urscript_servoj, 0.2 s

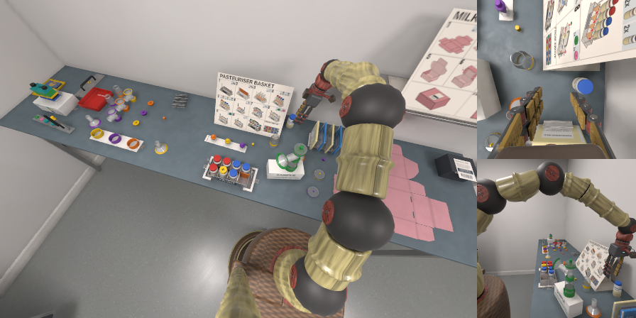R joints -4 35 24 60 12 62 -95, 749 102 171, -3 18 -98, 100 7 -2, 52. Torso joints 283. Base. Camera 42 211 895, 45 14 -88, 30 -95 0
servoj([-0.0696, 0.6184, 0.4164, 1.0490, 0.2090, 1.0832, -1.6665])
rq_move(154)
set_torso([0.283])
set_base([0.000, 0.000, 0.0000])

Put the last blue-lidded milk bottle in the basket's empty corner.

servoj([-0.0722, 0.7613, 0.3507, 0.9038, 0.1994, 1.1246, -1.6163])
set_base([0.000, 0.000, -0.0002])
